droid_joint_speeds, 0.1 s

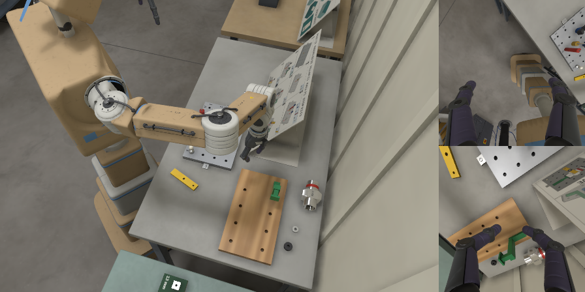R joints 105 55 -118 87 -75 9 115, 394 -446 179, -1 0 -100, 99 12 -1, 37, tips 0 -27 146, 0 26 146. L joints 136 27 -107 108 -83 39 -104, 347 217 396, 0 0 -100, 0 -100 0, 126, tips 0 75 146, 0 -74 147. Torso joints 667. Base. Camera -55 -905 1207, 30 46 -84, 84 -55 0

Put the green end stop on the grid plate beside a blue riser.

[-0.18, 0.06, 0.09, -0.62, -0.05, 0.04, 0.72, 0.70, 0.000, 0.000, 0.000, 0.000, 0.000, 0.000, 0.00, 0.00, 0.00, 0.00, 0.00, 0.00, 0.00, 0.00, 0.000, 0.000, 0.000, 0.000, 0.000, 0.000, 0.000, 0.000, 0.000, 0.00]
